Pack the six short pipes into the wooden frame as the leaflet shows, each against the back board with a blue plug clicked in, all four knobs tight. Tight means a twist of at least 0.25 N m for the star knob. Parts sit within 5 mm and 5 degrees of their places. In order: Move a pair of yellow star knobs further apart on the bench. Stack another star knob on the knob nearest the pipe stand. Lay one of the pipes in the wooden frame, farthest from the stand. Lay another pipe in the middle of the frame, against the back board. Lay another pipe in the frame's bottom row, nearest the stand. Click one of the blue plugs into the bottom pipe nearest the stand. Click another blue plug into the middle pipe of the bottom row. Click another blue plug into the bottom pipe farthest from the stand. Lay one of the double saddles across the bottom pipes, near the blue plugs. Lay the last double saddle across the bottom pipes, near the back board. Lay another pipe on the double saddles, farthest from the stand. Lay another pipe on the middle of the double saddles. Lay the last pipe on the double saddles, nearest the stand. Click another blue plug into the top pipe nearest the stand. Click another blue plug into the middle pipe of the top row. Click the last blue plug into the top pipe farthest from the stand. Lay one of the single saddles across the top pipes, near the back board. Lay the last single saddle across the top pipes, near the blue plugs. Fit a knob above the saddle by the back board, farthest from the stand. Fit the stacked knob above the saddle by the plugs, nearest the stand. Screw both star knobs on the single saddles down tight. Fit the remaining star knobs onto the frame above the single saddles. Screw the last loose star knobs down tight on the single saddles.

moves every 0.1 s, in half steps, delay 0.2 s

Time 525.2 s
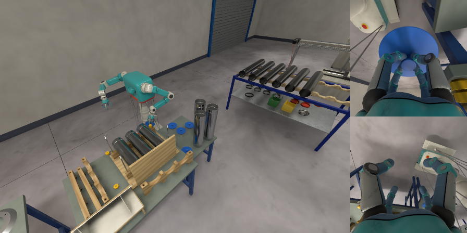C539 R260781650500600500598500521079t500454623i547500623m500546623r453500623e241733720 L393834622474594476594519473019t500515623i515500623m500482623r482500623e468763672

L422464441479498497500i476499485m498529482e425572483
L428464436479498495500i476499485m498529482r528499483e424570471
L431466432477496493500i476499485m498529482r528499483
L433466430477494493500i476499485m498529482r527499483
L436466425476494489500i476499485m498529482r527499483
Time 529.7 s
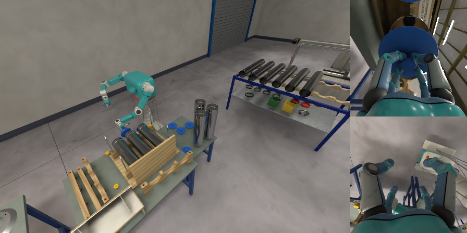C539 R265781651500600500597500523079t500454623i547500623m500546623r453500623e244733721 L341805553562500422556429544019t500515623i515500623m500482623r482500623e371778619

Lt499480488i477498486m496529481r528498483
Lt499480488i477498486m496529481r528498482
Lt499480488i477498486m496529481r528498482
Lt499480488i477498486m496529481r528498482
Lt499480488i477498486m496530481r528498482
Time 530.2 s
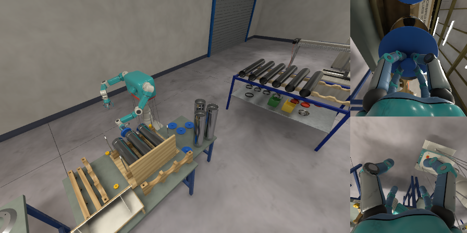C539 R265781651500600500597500523079t500454623i547500623m500546623r453500623e244733721 L341805553562500422556429544019t500515623i515500623m500482623r482500623e371778619

L509496495498498498500t499480488i477498486m496530481r528498482 B500500500
L524494485491494493500t499480488i477498486m496530481r528498482
L535494477487492490500t499480488i477498486m496530481r528498482
L535496475487492490500t499480488i477498486m496530481r528498482
L530496478491494493500t499480488i477498486m496530481r528498482
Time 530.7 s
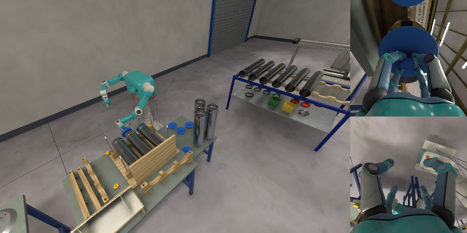C539 R265781651500600500597500523079t500454623i547500623m500546623r453500623e244733721 L346804550565493424551430550019t500515623i515500623m500482623r482500623e372778617

L522494481t499480488i477498486m496530481r528498482
L515498488t499480488i477498486m496530481r528498482
L506502497t499480488i477498486m496530481r528498482
L500506502t499480488i477498486m496530481r528498482
L500506502t499480488i477498486m496530481r528498482
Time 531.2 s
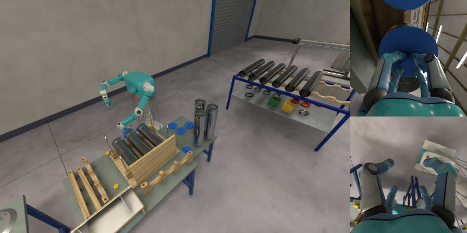C539 R265781651500600500597500523079t500454623i547500623m500546623r453500623e244733721 L351805546566488426547430554019t500515623i515500623m500482623r482500623e373777614

L504502500502500502500t499480488i477498486m496530481r528498482
L505496495507500507500t499480488i477498486m496530481r528498482
L509492493511500511500t499481488i477498486m496530481r528498482
L509488493511500511500t499481488i478498486m496530481r528498482
L509490493509500507500t499481488i478498486m496530481r528498482
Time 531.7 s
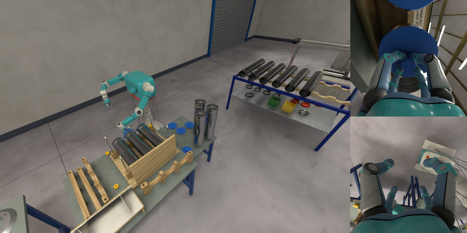C539 R265781651500600500597500523079t500454623i547500623m500546623r453500623e244733721 L352805545567496426551430550019t500515623i515500623m500482623r482500623e375778614

L511492491t499481488i478498486m496530481r528498482
L513494488t499481488i478498487m496530481r528498482
L514494486t499481489i478498487m496530481r528498483
L516494486t499480488i476498485m496531479r530498481
L518494484t499477486i473498482m496534476r532498478
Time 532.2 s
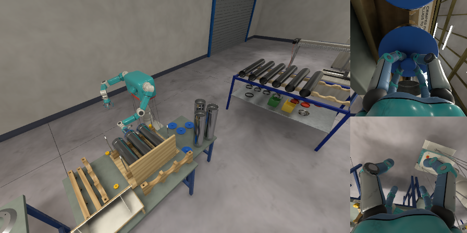C539 R265781651500600500597500523079t500454623i547500623m500546623r453500623e244733721 L354805542567500426552429547019t500515623i516500622m500482623r483500623e379780613

L522494479t499475483i470498479m496537472r535498474
Lt500474482i466500474
Lm500537473
hold
hold
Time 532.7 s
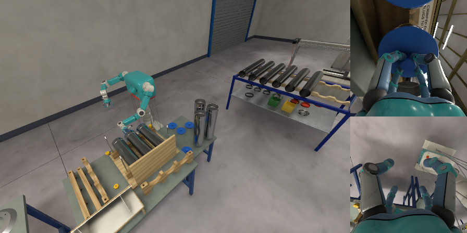C539 R265781652500600500597500523079t500454623i547500623m500546623r453500623e244733721 L355805541566500425553429547019t500514623i515500622m500482623r483500622e380781613

L515494488t500486493i481500490m500521489r520500490
L509496493t500500501i499500500m500501500r501500500
L506496497500500500500t500502500i501500500m500499500r499500500
L502496500t500502500i502500500m500498500r498500500
L498498502t500503499i503500499m500497499r497500499
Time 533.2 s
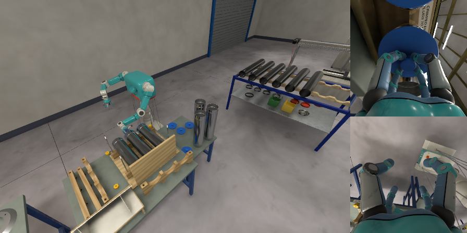C539 R265781651500600500597500523079t500454623i547500623m500546623r453500623e244733721 L354805542566500425553429547022t500516624i517500623m500480624r481500623e380781613

L495498507t500509500i507500500m500493500r492500500
L488498516t500518499i517500500m500485499r484500500
L481496525t500523500i523500501m500479500r477500501
L477496529t500519500i520500501m500482500
L480498531500502502500
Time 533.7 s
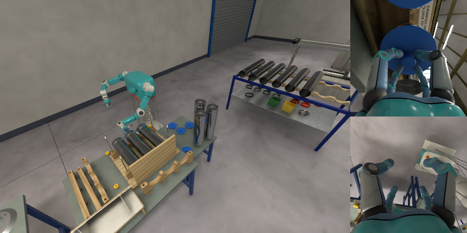C539 R265781651500600500597500523079t500454623i547500623m500546623r453500623e244733721 L351805545566500425553429547060t500537623i535500623m500464623r463500623e378780615

L501494540500508504500i506500500m500495500e527530537
L527486551501512508500e564554563
L544478561504512516500e575556585
L549468567505512522500e569546598
L557464569507510523500e570534596
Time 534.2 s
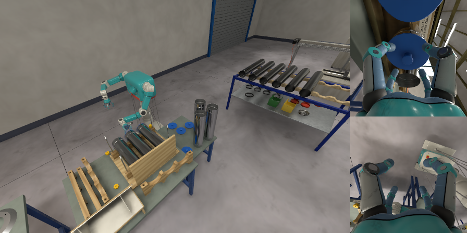C539 R265781651500600500597500523079t500454623i547500623m500546623r453500623e244733721 L354803557560507420562432541074t500544623i544500623m500456623r456500623e387789628

L569466572509508527500
L579474571509506527500
L587484564511504525500
L591494555511500521500
L593498551510498515500
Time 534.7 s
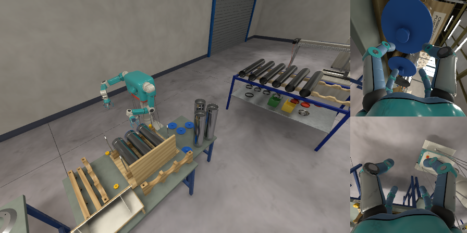C539 R265781651500600500597500523079t500454623i547500623m500546623r453500623e244733721 L375796577549531418581448528074t500544623i544500623m500456623r456500623e409795653

L596500546507496511500e585488554
L598502542505496509500
L597504538505496507500
L599506534505496505500
L599512534505498505500
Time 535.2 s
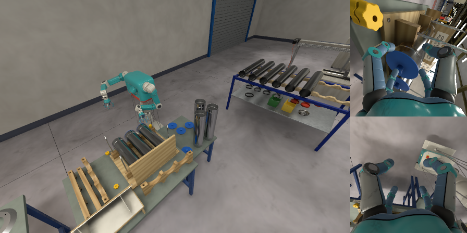C539 R265781651500600500597500523079t500454623i547500623m500546623r453500623e244733721 L399798588547541422585454527074t500544623i544500623m500456623r456500623e433790669

L595522539505500505500
L588530543507502507500e605428537
L582540546511504509500e604418527
L576550547515506510500e588414529
L570558548518508512500
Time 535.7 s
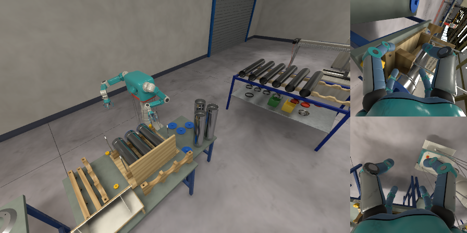C539 R265781651500600500597500523079t500454623i547500623m500546623r453500623e244733721 L425806599544549425588458523074t500544623i544500623m500456623r456500623e460772681

L564566546522510513500
L560572545526510515500
L558572541528508517500
L553572536530508518500
L550568532532508518500
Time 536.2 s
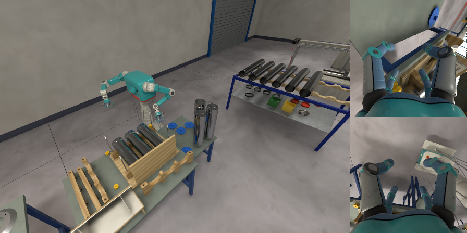C539 R265781652500600500597500523079t500454623i547500623m500546623r453500623e244733721 L444827614528572437595469507074t500544623i544500623m500456623r456500623e477751684

L548562530532506516500
L546554529534504516500
L546546529536502516500e541460426
L548536528536502514500e541454408
L550528530536500514500e534452397
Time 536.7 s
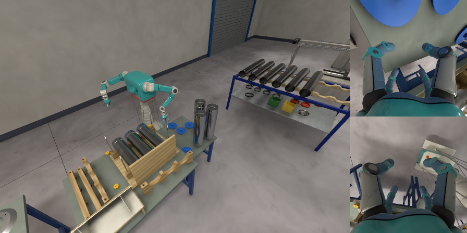C539 R265781652500600500597500523079t500454623i547500623m500546623r453500623e244733721 L456842622515590459598482496074t500544623i544500623m500456623r456500623e488740670

L552518532536498514500e525448390
L555508536536498514500e514446389
L555500536534496512500e505448397
L550492532528496511500e497456412
L539490523521498507500e495470440
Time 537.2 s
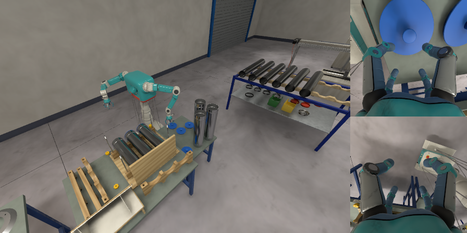C539 R265781651500600500597500523079t500454623i547500623m500546623r453500623e244733721 L472847632502600493600497495074t500544623i544500623m500456623r456500623e494726642

L520492512e497486472
hold
L498498500500500500500
hold
hold
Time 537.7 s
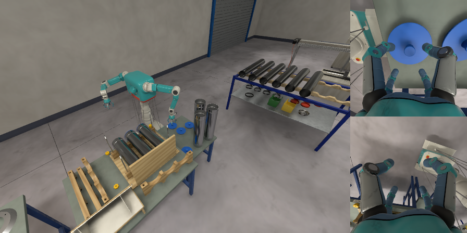C539 R265781651500600500597500523079t500454623i547500623m500546623r453500623e244733721 L476846635500600500600500496074t500544623i544500623m500456623r456500623e493722635

hold
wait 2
L502528500t500492500i492500500m500508500r508500500
L504556500t500488500i488500500m500512500r512500500
L504562500t500488500i488500500m500512500r512500500
L502552500t500488500i487500500m500512500r512500500
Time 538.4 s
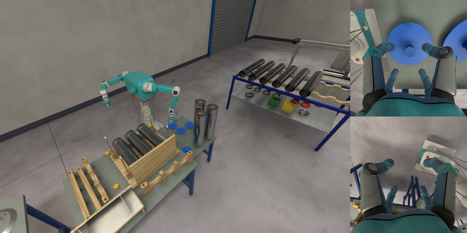C539 R265781652500600500597500523079t500454623i547500623m500546623r453500623e244733721 L476852634500600500600500496063t500538623i539500624m500462623r461500623e493728635

L500530500t500488500i487500500m500513500r513500500
L500508502t500488500i487500500m500513500r513500500
Lt500487500i487500500m500513500r513500500
Li489500499m500510499r511500499
Lt500490495i483500492m500516492r516500492
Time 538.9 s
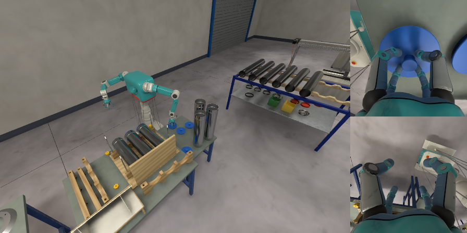C539 R265781652500600500597500523079t500454623i547500623m500546623r453500623e244733721 L476859635500600500600500496027t500519623i522500624m500479624r479500624e491735635

Lt500482488i474500483m500526483r527500482
Lt500475482i468500475m500534473r535500473
Lt500476484i470500477m500532476r534500475
Lt500482489i477500485m500526484r527500483
Lt500484491i480500488m500523486r525500485
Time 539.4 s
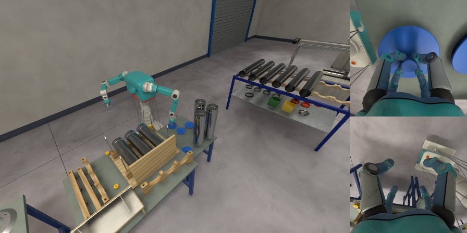C539 R265781651500600500597500523079t500454623i547500623m500546623r453500623e244733721 L476860635500600500600500496019t500516622i515500622m500484622r482500622e491735635

hold
hold
hold
hold
L502496500
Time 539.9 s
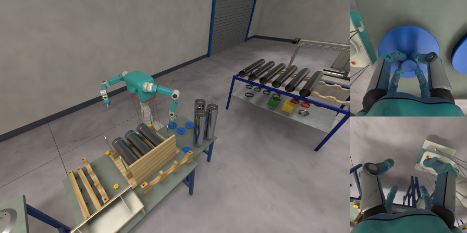C539 R265781651500600500597500523079t500454623i547500623m500546623r453500623e244733721 L476860635500600500600500496019t500516622i515500622m500483622r482500623e491735636

hold
L502498500
hold
hold
L486474502
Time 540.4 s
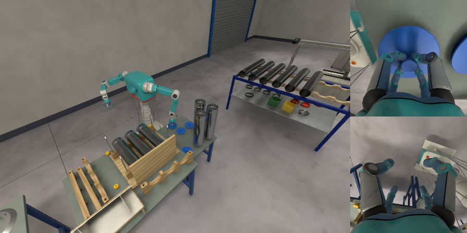C539 R265781651500600500597500523079t500454623i547500623m500546623r453500623e244733721 L477859634500600500600500496019t500516622i515500622m500483622r482500623e491735635

L468452504498500498500
L438452504496502497500
L414464505496504497500
L402470502496504497500
L399472498496504499500
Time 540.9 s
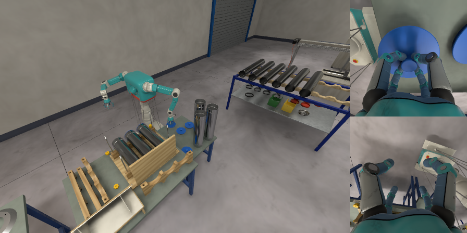C539 R265781652500600500597500523079t500454623i547500623m500546623r453500623e244733721 L467851635502600498600498495019t500516622i515500622m500483622r482500623e492731637

L401472498496502499500
L401472494496504500500
L402472490
L404470488498504502500
L404468486499506504500
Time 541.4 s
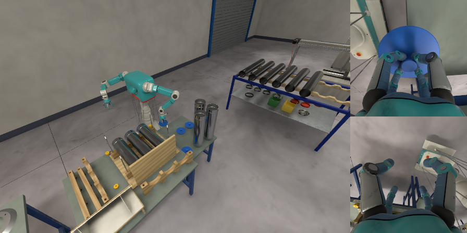C539 R265781652500600500597500523079t500454623i547500623m500546623r453500623e244733721 L436843634503600494600497491019t500516622i515500622m500483622r482500623e489743637

L405468482499506504500
L406468477499506506500
L408466473499506508500
L409466467497506510500
L411466463495508511500
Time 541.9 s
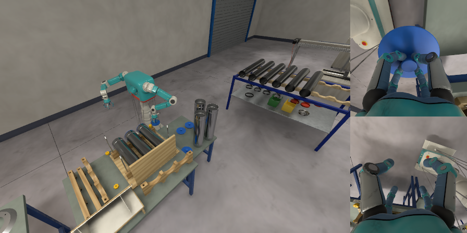C539 R265781651500600500597500523079t500454623i547500623m500546623r453500623e244733721 L409835628497600493599501485019t500516622i515500622m500483622r482500623e479759630

L414468456493508511500
L417470450492506513500
L421472445490506513500
L424472441486506514500t500483490i480501488m499523486r525501484
L426476437482504514500i480501488m499523486r525501484
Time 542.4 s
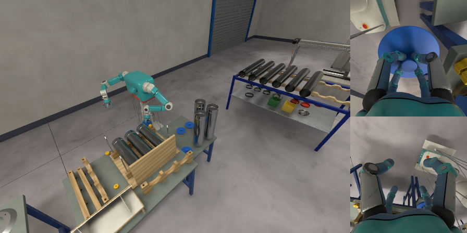C539 R265781651500600500597500523079t500454623i547500623m500546623r453500623e244733721 L385827614486598486597511478019t500516622i515500622m500483622r482500623e465771619

L427480432480502515500i480501489m499523486r525501484
L429482432475502513500i480501489m499523486r525501484
L431484432469500510500i480501489m499523486r525501484
L436488435467496508500i480501488m499523486r525501484
L440492439466492504500t500482489i478501487m499525485r527501483
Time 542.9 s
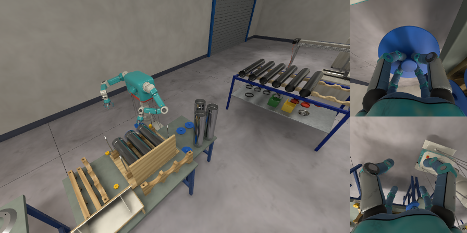C539 R265781651500600500597500523079t500454623i547500623m500546623r453500623e244733721 L366823597475592469595517473019t500516622i516500622m500483622r482500622e450777611

L445494446466490500500t500480487i475501484m499528481r530501479
L452496452465488496500t500478485i472501481m499531478r532501476
L458498455467488492500t500477484i470501479m499532476r533501475
L463496460470486488500t500479487i473501482m499529480r530501479
L467496464472484485500t500484491i479501488m499523486r524501486
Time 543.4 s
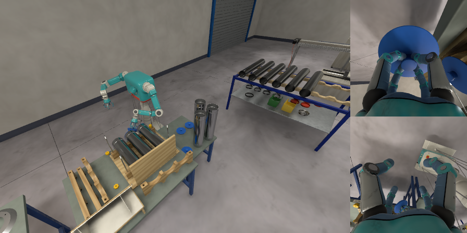C539 R265781651500600500597500523079t500454623i547500623m500546623r453500623e244733721 L349822579480575437597507477019t500516622i516500622m500483622r483500622e433784609

L470494465472484483500i479501488m499523486r524501486
L474492469473482481500i479501488m499524486r524501486
L478492472477482481500i479501487m499524485r524501485
L483490474479482478500i479501487m499524485r524501485
L487490473481482476500i479501487m499524485r524501485
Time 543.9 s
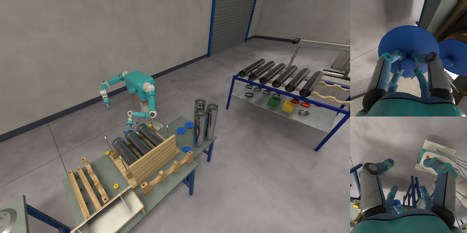C539 R265781651500600500597500523079t500454623i547500623m500546623r453500623e244733721 L342820569503557418599486493019t500516622i516500622m500483622r483500622e413786608

L491488473483482474500i479501487m499524485r524501485
L493486475483482474500i479501487m499524485r524501485
L495484476485482474500i479501487m499524485r524501485
L497482478487482473500i479501487m499524485r524501485e446488507
L499480478488484471500i479501488m499524486r524501486e449490514
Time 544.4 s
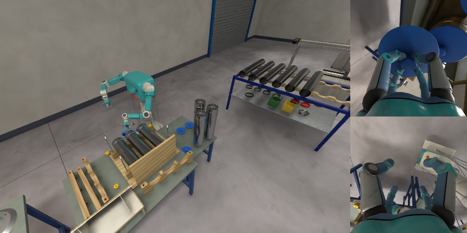C539 R265781651500600500597500523079t500454623i547500623m500546623r453500623e244733721 L340817562527540412593465512019t500516622i516500622m500483622r483500622e395783607

L502478480488484471500i479501488m499524485r524501485e452490516
L504478481490484471500i479501488m499524485r524501485e451490514
L504478483490482471500i479501488m499524485r524501485e453488512
L506474483490484469500i479501488m499524485r524501485e455484510
L508472485492484469500i479501488m499524485r524501485e459482509
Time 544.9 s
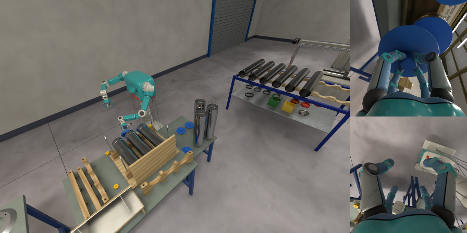C539 R265781651500600500597500523079t500454623i547500623m500546623r453500623e244733721 L340811556549520415576443531019t500516622i516500622m500483622r483500622e382780611

L508474487493486475500i479501488m499524485r524501485e465484508
L507480491496490480500t500483490i479501488m499524485r524501485e471488508
L503488496497494488500i479501488m499524485r524501485e483492506
L502494500i479501488m499524485r524501485
Li479501488m499524485r524501485
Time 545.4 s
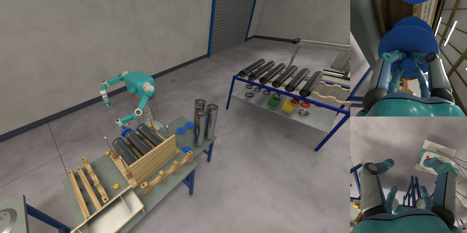C539 R265781651500600500597500523079t500454623i547500623m500546623r453500623e244733721 L342805552562501422556430544019t500516622i516500622m500483622r483500622e373776613

Li479501488r524501485
Li479501488r524501485 B501500500
Li479501488r524501485 B509500500
Li479501488r524501486 B522500500
Li479501488r524501486 B536500500
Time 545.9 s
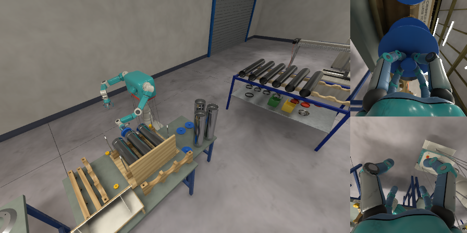C539 R264781651500600500597500523079t500454623i547500623m500546623r453500623e243733720 L341804552563500422556430545019t500516622i516500622m500483622r483500622e372776611

Li479501488r524501486 B547500500
Li479501488r524501485 B552500500
Li479501488r524501486 B551500500
Li479501488r524501486 B546500500
L502496502500500500500i479501488r524501486 B537500500
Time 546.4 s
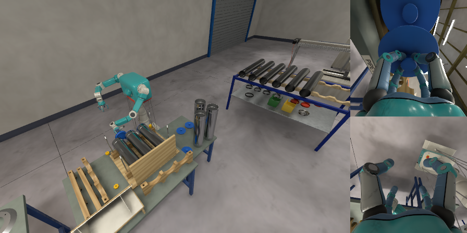C539 R245781633500600500597500523079t500454623i547500623m500546623r453500623e225733703 L322805534563500422555430544019t500516622i516500622m500483622r483500622e354776595

Li479501488r524501486 B522500499
L504494503i479502488r523501486
Li479502488r523501486
Li479502488r523501486
Li479502488r523501486
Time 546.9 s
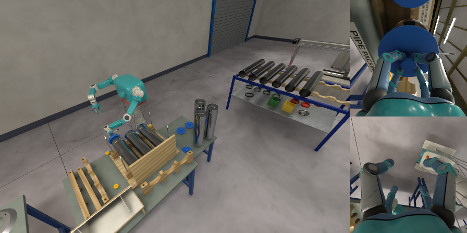C539 R238781627500600500597500523079t500454623i547500623m500546623r453500623e217733696 L315804528563500422556430544019t500516622i516500622m500483622r483500622e346777588

Li479502488r523501486
Li479502488r523501486
Li479502488r523501486
Li479502488r523501486
Li479502488r523502486
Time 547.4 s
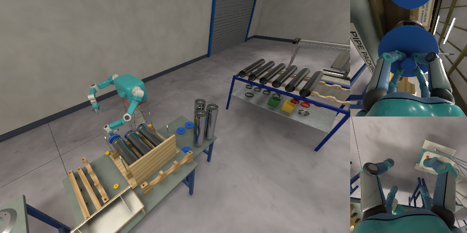C539 R238781627500600500597500523079t500454623i547500623m500546623r453500623e217733696 L315805527562500422555430544019t500516622i516500622m500483622r483500622e346776588

Li479502488r523502486
L507496495498498498500i479502488r523502486
L516496482493496495500i479502488r523502486
L525494473489494491500i479502488r523502486e490492497
L527494470489492491500i479502488r523502486
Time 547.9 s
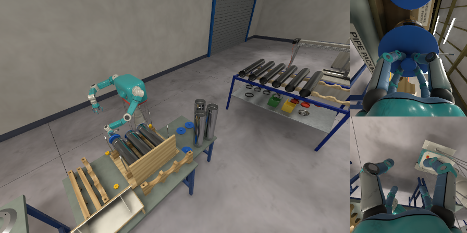C539 R238781627500600500597500523079t500454623i547500623m500546623r453500623e217733696 L317805526564497423553430547019t500516622i516500622m500483622r483500622e346776587

L523496477491494493500i479502488r523502486
L518496482i479502488r523502486
L514498486498500498500i479502488r523502486
L507502495i479502488r523502486
L502504500i479502488r523502486
